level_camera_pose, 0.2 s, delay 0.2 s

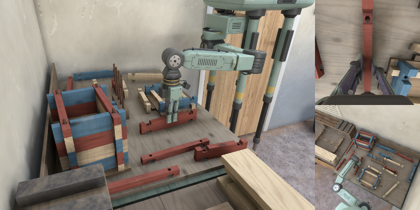R 56 475 792, 0 100 0, -45 0 89, 20. Base. Camera 1340, 1 47 88, 100 -1 0
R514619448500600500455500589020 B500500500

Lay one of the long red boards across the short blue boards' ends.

R514613449500600500451500587010
